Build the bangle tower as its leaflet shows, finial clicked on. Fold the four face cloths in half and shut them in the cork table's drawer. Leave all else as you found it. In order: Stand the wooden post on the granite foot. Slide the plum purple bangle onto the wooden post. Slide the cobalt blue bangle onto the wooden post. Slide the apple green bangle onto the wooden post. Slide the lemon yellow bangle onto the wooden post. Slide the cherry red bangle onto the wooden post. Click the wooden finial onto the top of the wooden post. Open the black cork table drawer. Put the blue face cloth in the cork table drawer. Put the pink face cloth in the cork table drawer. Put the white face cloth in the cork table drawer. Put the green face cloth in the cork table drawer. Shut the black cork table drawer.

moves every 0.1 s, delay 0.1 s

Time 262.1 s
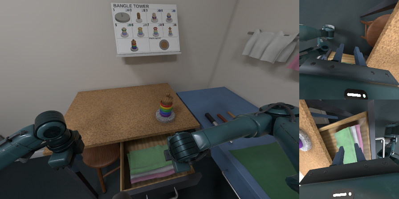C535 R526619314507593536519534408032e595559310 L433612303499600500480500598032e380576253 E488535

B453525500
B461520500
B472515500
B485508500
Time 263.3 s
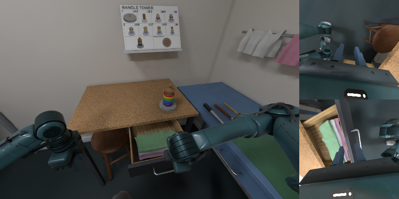C535 R526620314507592538518536409032e595560310 L433612303499600500480500598032e380576253 E488535

R495513490510502498500
R493517488512503498500e472519509
R493519486514503499500e465516511
R493518486514503499500e461515510
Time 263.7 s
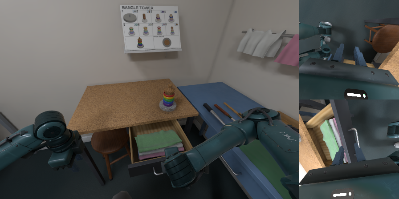C535 R523626309511585552517550415032e583567313 L433612303499600500480500598032e380576253 E488535

R493518486514503498500e457519507
R494519487514503498500e456519504
R495521491513503498500e458515503
R496522496511502499500e455505503
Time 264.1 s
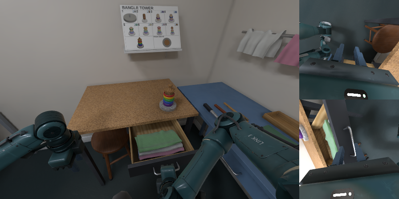C535 R521635304515572568515566427032e565575316 L433612303499600500480500598032e380576253 E488535

R499520504507501499500e466493506
R502515510e481487506
R503511511e493488505
R502507508e496490504
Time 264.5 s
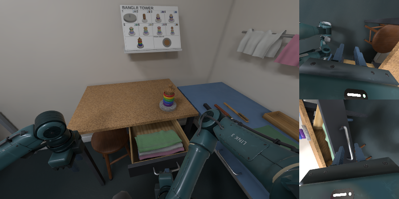C535 R521642307517567573515571431032e555571318 L433612303499600500480500598032e380576253 E488535

hold
R500501501
hold
hold
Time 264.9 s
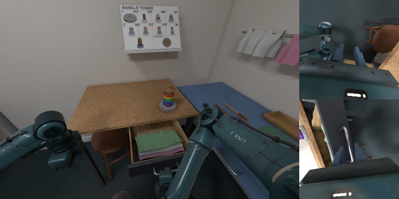C535 R521643308517567572515571431032e555570318 L433612303499600500480500598032e380576253 E488535

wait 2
R500501501
R500502503
R501503504
R501504504
R501504504
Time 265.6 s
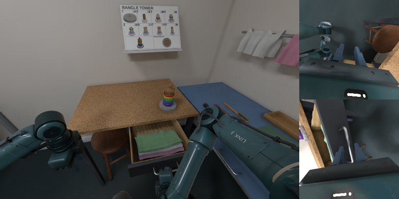C535 R521644309517567572515571431032e555570318 L433612303499600500480500598032e380576253 E488535

R501504504500501500500
R501504504
R501504504
R501504504
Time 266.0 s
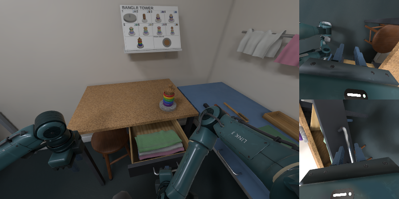C535 R522645311517567572514571431032e556570318 L433612303499600500480500598032e380576253 E488535

R501503504
hold
hold
hold
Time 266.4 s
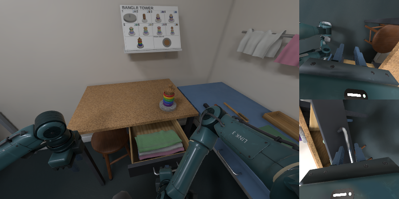C535 R522646312517567572514571431032e556569318 L433612303499600500480500598032e380576253 E488535

hold
hold
hold
R500499500
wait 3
R500500500500500500495
hold
R500500500500500500495
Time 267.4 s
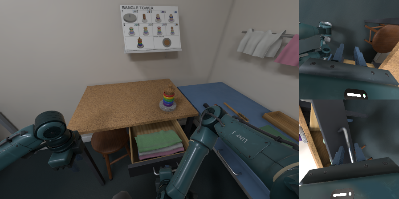C535 R522646312517567572514571431028e557569318 L433612303499600500480500598032e380576253 E488535

R500500500500500500495
hold
R500500500500500500495
hold
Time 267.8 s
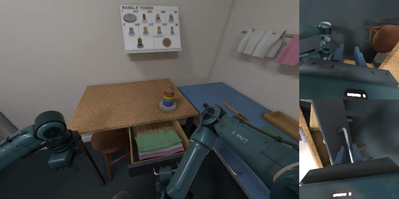C535 R522646312517567572514571431018e557569318 L433612303499600500480500598032e380576253 E488535

R500500500500500500495
hold
R500501500500500500496
hold
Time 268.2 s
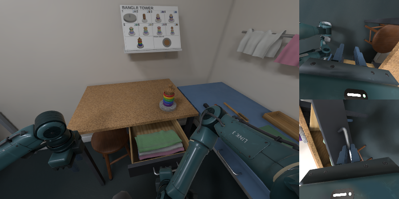C535 R522646312517567572514571431010e556569318 L433612303499600500480500598032e380576253 E488535

hold
hold
R500500500500500501497
hold
hold
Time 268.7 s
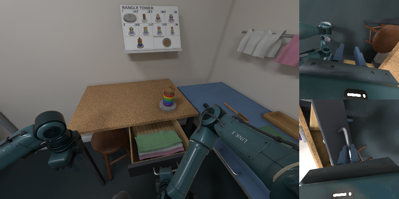C535 R522646312517567572515571431010e556569318 L433612303499600500480500598032e380576253 E488535

R500500501
R500500503
R499500505
R499500507
R499500507
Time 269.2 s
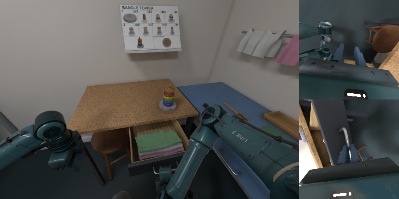C535 R522646314517567572515571431010e557569319 L433612303499600500480500598032e380576253 E488535

R499500507
R499500506
R499500507
R499500507
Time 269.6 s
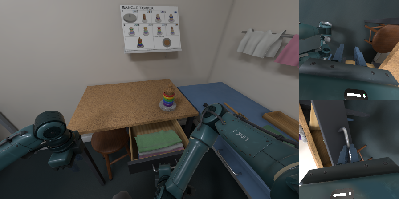C535 R521646316517567572515571431010e557567319 L433612303499600500480500598032e380576253 E488535

R499500507
R499500506
R499500506
R499500506
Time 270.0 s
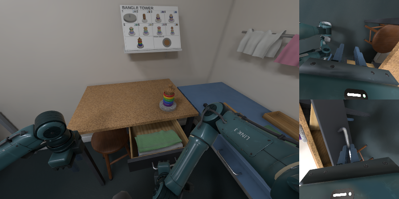C535 R521646318517567572515571431010e558566320 L433612303499600500480500598032e380576253 E488535

R499500506
R499500507
R499500507
R499500506
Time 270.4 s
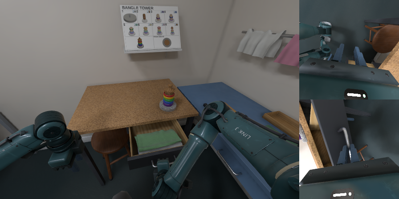C535 R520646321517567572515571431010e558565320 L433612303499600500480500598032e380576253 E488535

R499500506
R499500506
R499500506
R499500506
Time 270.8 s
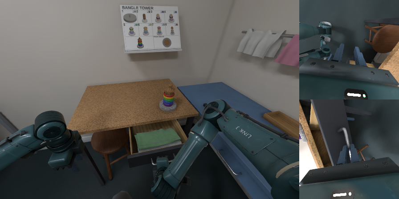C535 R520646323517567572515571431010e558564320 L433612303499600500480500598032e380576253 E488535

R499500506
R499500506
R499500506
R499500507
